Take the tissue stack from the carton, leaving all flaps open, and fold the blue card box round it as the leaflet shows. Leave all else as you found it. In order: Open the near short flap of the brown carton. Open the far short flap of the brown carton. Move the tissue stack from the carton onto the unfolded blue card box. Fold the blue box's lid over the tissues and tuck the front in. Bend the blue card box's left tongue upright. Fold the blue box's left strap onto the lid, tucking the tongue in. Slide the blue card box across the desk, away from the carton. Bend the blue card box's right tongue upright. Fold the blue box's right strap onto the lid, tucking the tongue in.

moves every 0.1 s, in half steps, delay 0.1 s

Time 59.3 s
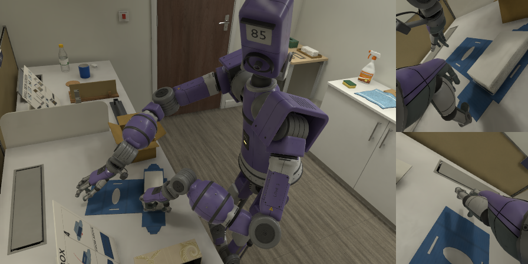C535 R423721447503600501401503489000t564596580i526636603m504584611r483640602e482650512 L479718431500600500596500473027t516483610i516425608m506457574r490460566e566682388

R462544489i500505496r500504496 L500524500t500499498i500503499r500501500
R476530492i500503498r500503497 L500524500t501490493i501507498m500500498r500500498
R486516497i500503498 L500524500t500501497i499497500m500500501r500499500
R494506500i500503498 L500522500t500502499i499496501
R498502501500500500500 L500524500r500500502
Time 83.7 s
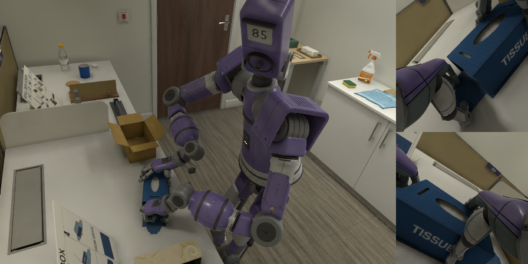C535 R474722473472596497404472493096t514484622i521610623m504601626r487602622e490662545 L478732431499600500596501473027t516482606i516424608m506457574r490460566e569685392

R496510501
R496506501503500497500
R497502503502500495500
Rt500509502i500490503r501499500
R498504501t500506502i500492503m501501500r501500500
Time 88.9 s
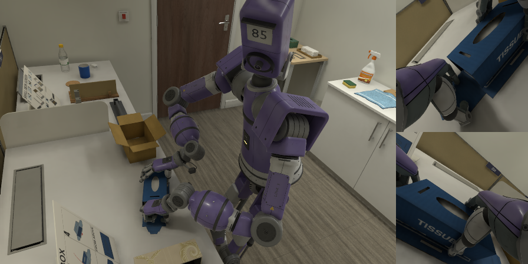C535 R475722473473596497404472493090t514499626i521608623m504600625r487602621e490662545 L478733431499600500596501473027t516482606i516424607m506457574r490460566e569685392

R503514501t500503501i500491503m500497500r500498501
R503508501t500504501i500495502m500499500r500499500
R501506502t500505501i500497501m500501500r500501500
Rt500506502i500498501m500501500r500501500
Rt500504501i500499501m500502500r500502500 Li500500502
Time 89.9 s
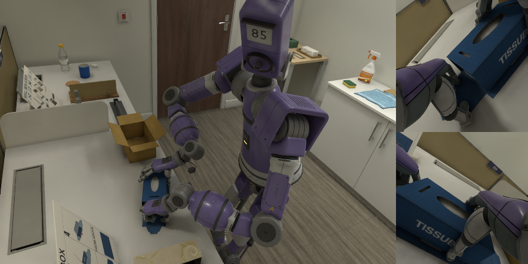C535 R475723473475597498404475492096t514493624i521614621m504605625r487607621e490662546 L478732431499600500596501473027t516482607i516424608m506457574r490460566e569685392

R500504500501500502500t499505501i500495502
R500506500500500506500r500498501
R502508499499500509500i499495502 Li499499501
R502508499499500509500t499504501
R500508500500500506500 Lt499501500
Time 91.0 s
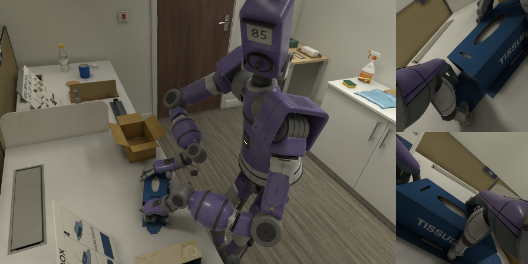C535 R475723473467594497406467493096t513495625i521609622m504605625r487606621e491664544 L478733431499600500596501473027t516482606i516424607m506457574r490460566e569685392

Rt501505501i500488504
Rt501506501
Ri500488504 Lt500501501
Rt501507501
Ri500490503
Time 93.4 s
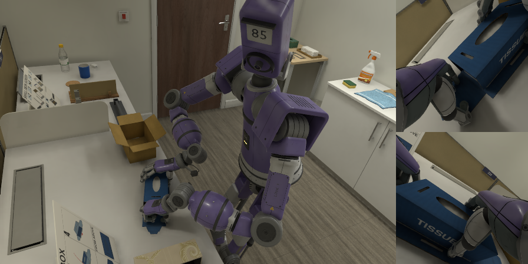C535 R475723473466594497406465493093t514496624i521604624m504605625r487606622e491664544 L478733431499600500596501473027t516482606i516424608m506457574r490460566e569685392

Rt500503500
Ri500491502
Rt500503501i500491503
Ri500491503
hold
Rt504488497i500504499
Rt503487496i501507496
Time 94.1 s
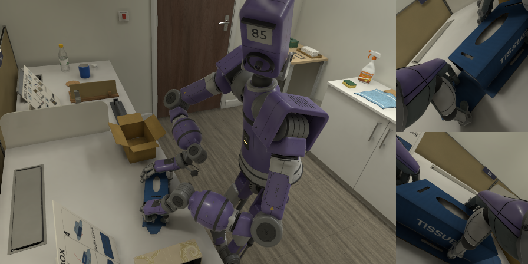C535 R475723473465594497406465493095t514495624i521606624m504605625r487606622e491664544 L478733431499600500596501473027t516482606i516424608m506457574r490460566e569685392

Rt502490497i501507496
Rt499494497i501507496
Rt500499500i501508495
Rt501500501i500502499r501498500 Li499498502
Ri500498501
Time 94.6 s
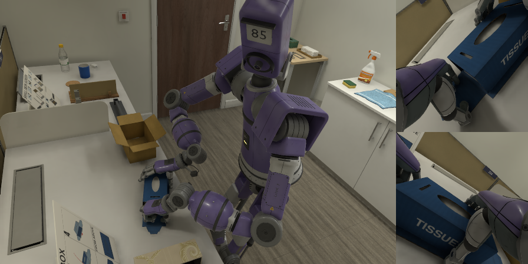C535 R475724473466594498406466493096t516482620i522618618m504605625r487607621e491664544 L478733431499600500596501473027t516482606i516424608m506457574r490460566e569685392

Rt501500500i499496503r501497501 Lt500501501
hold
hold
R497502499500500504500t500501500r500498501 Lt500502501i499496501
R496502500499500509500r499498501 L506514498t499503501i499495501
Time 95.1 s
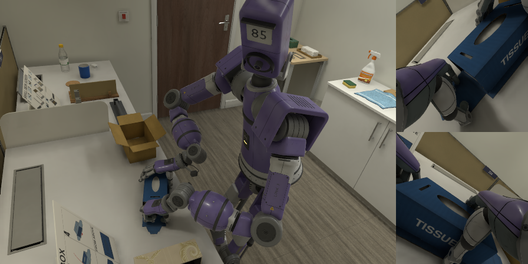C535 R475724473465594497407465493096t517482621i521614620m504605625r488605622e492665544 L478732431499600500596501473027t516482607i516424608m506457574r490460566e569685392

Rt500504502e498498494 L506502498499502498500t499504501
Rt499512504r499500500 L506488498499504498500t499505502i499495502
R497502499t497520506r499501499 L506468498500508500500i499496501
Rt496523505r500502499 L506448500501512502500t501500500i500501500
Rt495521504r501502498 L509432501503520503500t501498499i501503499
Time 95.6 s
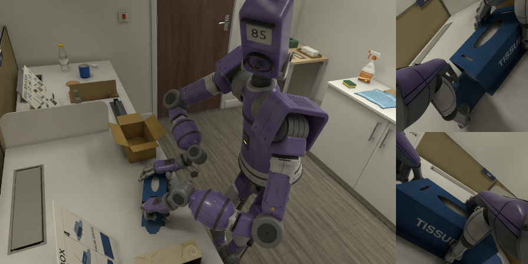C535 R474724473463593497407463493096t516490624i521614620m504605625r486607621e491664544 L479728431499600500595501469034t515486608i515418609m506457574r490460566e569684390

Rt493513501i501498500m499500500r502498500 L510426505505528507500i501503499
Rt492509501r503494501 L510444520505532509500t500499499
L505466537505532509500
L502484551507532508500
Rt494489495i500499501r500495503 L498494558507532508500
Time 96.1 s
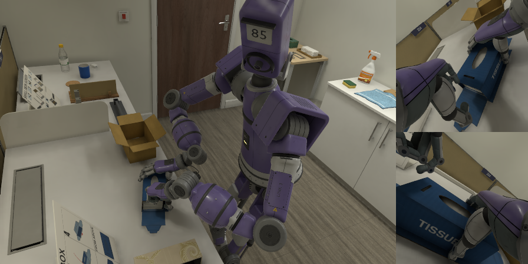C535 R474724473463593497407463493096t511493624i522614619m504606625r488609620e491664544 L481713437492600505583509445030t516484607i516421608m506457574r490460566e567677382

Rt494486494i499497502m501497501r499492504 L496500559507532508500
Rt494484493i499496503r499491505 L496502553507528508500
Rt499491496i499500500m500499500r500490504 L499512537507520506500
Rt505500501m500501500r500493502 L500522517503510503500
Rt504507503i500502498r501496500 L500524506
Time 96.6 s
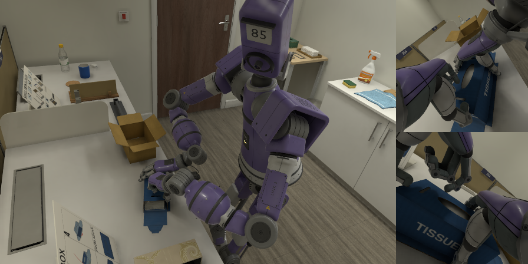C535 R474724473463593497408462493096t505477617i521611621m504604626r487603624e491664543 L480714450488598513567517428030t516484607i516422608m506457574r490460566e562678385

Rt505518507r501503497 L501522502
Rt505524508r502507495 L502516499
Rt506525507r502507495
Rt505521505r501507496
Rr500501499
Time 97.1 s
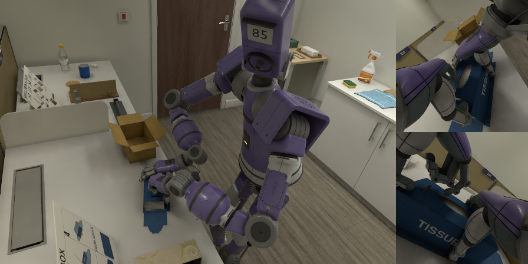C535 R475724473464593497407464492096t510494624i521614620m505607625r489611618e491664544 L480716450488598512566517427029t515483607i516422608m506457574r490460566e562679386

Ri501500501m499497500r498495504 Lt501502501
R492498501500500500500t505502501i500481507r499489504 Lt501496500i500504500
R492494501500494494500t505508502i499476507m499495501r499490504 Lt502490500i501510500
R492492503500492487500t504517503i499475506m500494501r500493503 L500510500t502488500i501511500
Rt501522504i499482504r500497501 L500496504502496499500t502489500i501512500
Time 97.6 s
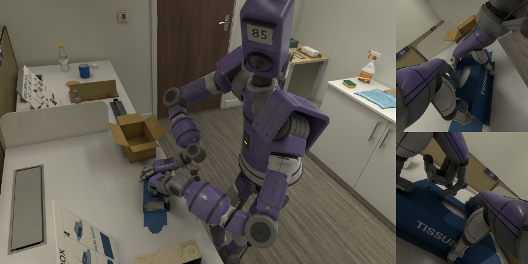C535 R474723473467594496406467489096t514491624i521607623m504604626r488605621e491663545 L481716450488599512566517427022t516479606i517428608m506457574r490460566e562679386

Rt498521503m500497500r500499500 L500482496502494499500i501505499
Rt497518503r501500500 L502478471500494500500t501497500i501506500
Ri500484504r501499500 L502484448498494501500t500497500
Rt497517503 L502496435499496498500t499505499i500503499
L502504431499500496500t500503500i500501500
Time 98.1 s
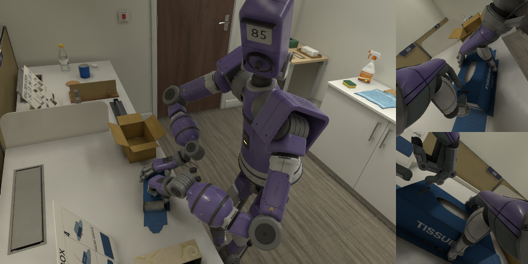C535 R474723473469595496406469488096t512494624i521607623m504604626r488606621e490661547 L481713441489599511570516430007t517470606i518438608m506457574r490460566e565675381

L501506434t501498500i500501500
Rt497519503i500483504r501498501 L501504444499500498500t501497500
L501504461t500496500
R498502501502498499500 L502504478t500498499i500504499m500500499r500500499
R496502500502494499500 L509506490497498499500t500499500i500501500m500499500r500500499
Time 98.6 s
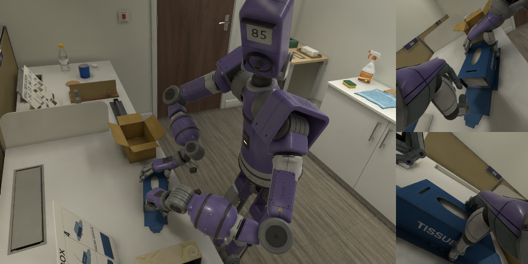C535 R474723473469595496406469488096t511494625i521608622m504604625r489608621e490661547 L481714428490599511570515430005t517468606i518439608m506457574r490460566e569670375

R491502499501486497500m500495501r501499500 L514510497497496499500t500499499i500502499m500499500
R486502497501478497500 L521516499500494500500t500499500i500498500m500500501r500500501
R482502496502472499500 L528520500500492500500i500499500r500500501
R477502496500468500500e489466528 L533520503500492500500t500500501
R477502496499466498500e489462528 L536522506499490498500
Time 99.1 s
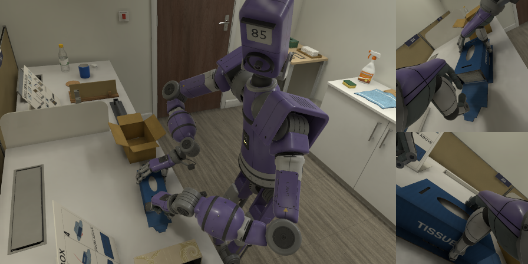C535 R470723472471595490410469469096t510495625i521608622m504604626r489608620e488655553 L488718428490599509574514434004t518467606i518439608m506456575r490460566e575670374

R476502494501466497500 L536524510499490498500
R478502493502466499500i500484504 L535522513500492500500
R478502493502466499500 L534524517500492500500
R478502493499468498500 L532524518497490499500
R480502492499468498500 L529522521499492498500
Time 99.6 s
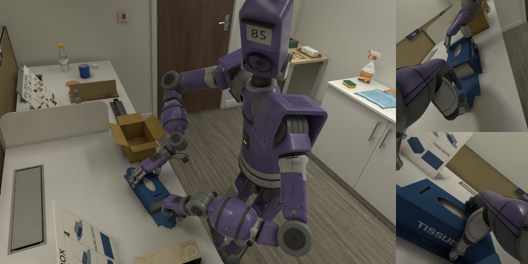C535 R464723470476595482423469443096t510495625i521608622m504604626r489608620e487647559 L497724432490599507580513441004t518467607i518439608m506457575r490460566e584673376

R483502495502472499500e494474507 L525518521499492498500
R488502496502480499500e493480498 L517512517
R492502496502488499500t497519502m501494501 L510508511500496500500
R497502497500494500500 L506506504
hold
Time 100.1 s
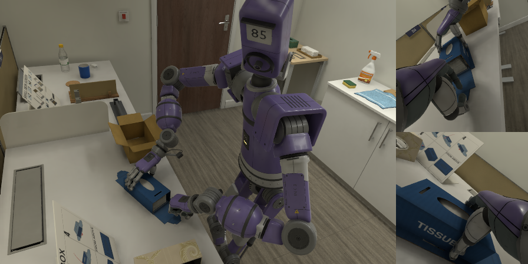C535 R461723469479595478434469432095t510496625i521608622m504604626r489608620e487644560 L501727435490599507582512445004t518467607i518439608m506457575r490460566e589676380

R500502500 L500500500
Rt500518503i500486504
L498502505
L498510518500498500500
L498516530
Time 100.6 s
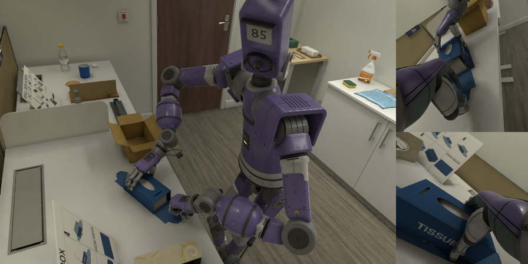C535 R461723469479595478434469432096t509495625i522609622m505604626r489609620e487644560 L501728437490599507583513445004t518467607i518439608m506457575r490460566e588677381

L497518533500496500500
R500502500502500499500 L497518527
Rt501519503m499493501 L498518518
L497514510
L495508504
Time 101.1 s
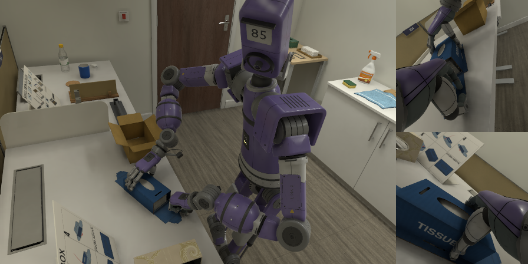C535 R461723469479595478434469432096t510496625i522609622m504605626r489609620e487644560 L500733443490599507584512447004t518467607i518439608m506457575r490460566e588682387

L493502505
L492500507
L492500507
Rt503518503r500498501 L495496504
L496492501
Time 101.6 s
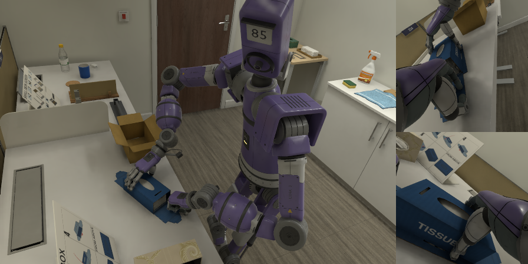C535 R461723469479595478434469432096t509496625i521609622m504605626r489609620e487644560 L499732444490599507584512446006t517468607i518439608m506457575r490460566e587683388

L496488501t500498499
L496484501t500498498
L494482502
L493480505t501497497
L491478505501500502500t501496498
